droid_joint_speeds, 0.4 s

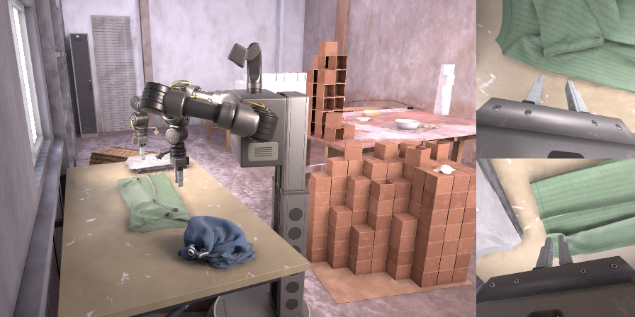R joints 103 45 -117 78 -74 12 108, 573 -437 932, 0 0 -100, -26 97 0, 12. L joints 106 -4 -110 116 -64 5 44, 375 -4 932, 0 0 -100, 26 -97 0, 40. Torso joints 737. Base. Camera 331 1533 1467, -13 -95 -27, -99 14 0

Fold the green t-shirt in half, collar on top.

[0.00, -0.01, 0.00, -0.01, -0.01, 0.00, 0.00, 0.89, 0.00, 0.01, 0.00, 0.01, 0.00, -0.01, -0.01, 0.63, 0.000, 0.000, 0.000, 0.055]
